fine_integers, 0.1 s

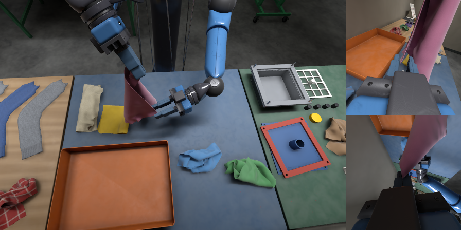R 486 -59 380, 43 50 -76, -84 -8 -53, 6. L 509 -21 186, 36 -90 -24, -93 -37 0, 25. Base. Camera 738 10 704, -39 5 -92, 0 100 6
48647,-5869,38001,-19087,15025,-370,554,50881,-2120,18647,16936,-11511,13204,2535,0,0,0

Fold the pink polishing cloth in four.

48642,-5867,38007,-19087,15027,-370,28,50882,-2119,18646,16936,-11511,13204,2535,-2,-2,-1
